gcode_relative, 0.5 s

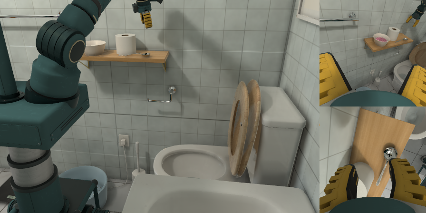R 708 -308 1150, 28 -7 -96, -87 -44 -22, 50. L 336 351 1254, 83 -52 -21, -53 -85 0, 87. Camera -685 -594 1327, 90 14 -42, 15 -99 -1

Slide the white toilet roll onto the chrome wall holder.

T1 G91 G1 X20.9 Y102.6 Z1.0 A3.9 B13.2 C-11.8 S48.0
